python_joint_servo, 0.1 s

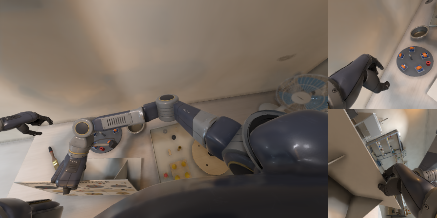R joints -26 63 -76 63 115 -60 -105, 194 314 278, -13 54 -83, -94 19 27, 0, tips 15 40 123, 23 53 125, 7 52 125, -10 43 56, -22 42 51. L joints 80 73 -78 66 100 -73 -60, 482 481 280, 0 0 -100, -77 64 1, 27, tips 15 -18 124, 15 -75 125, 6 -44 74, -10 -40 66, -21 -39 59. Torso joints 690. Base. Head -17 57. Camera 100 -17 788, 52 -17 -84, -30 -95 0
right.servo_j([-0.455, 1.100, -1.323, 1.104, 2.005, -1.040, -1.838])
right.gripper.move(0.000)
right.move_thumb(0.015, 0.040, 0.123)
right.move_index(0.023, 0.053, 0.125)
right.move_middle(0.007, 0.052, 0.125)
right.move_ring(-0.010, 0.043, 0.056)
right.move_little(-0.022, 0.042, 0.051)
left.servo_j([1.394, 1.266, -1.362, 1.147, 1.753, -1.280, -1.052])
left.gripper.move(0.027)
left.move_thumb(0.015, -0.018, 0.124)
left.move_index(0.015, -0.075, 0.125)
left.move_middle(0.006, -0.044, 0.074)
left.move_ring(-0.010, -0.040, 0.066)
left.move_little(-0.021, -0.039, 0.059)
torso.move(0.690)
base.move(0.000, 0.000, 0.000)
head.move(-0.305, 0.996)

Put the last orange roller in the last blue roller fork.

right.servo_j([-0.455, 1.095, -1.315, 1.091, 2.013, -1.051, -1.851])
right.move_thumb(0.019, 0.066, 0.111)
right.move_index(0.020, 0.040, 0.119)
right.move_middle(0.005, 0.040, 0.118)
right.move_little(-0.021, 0.042, 0.051)
left.gripper.move(0.026)
left.move_thumb(0.015, -0.017, 0.124)
left.move_middle(0.006, -0.043, 0.074)
left.move_little(-0.022, -0.039, 0.060)
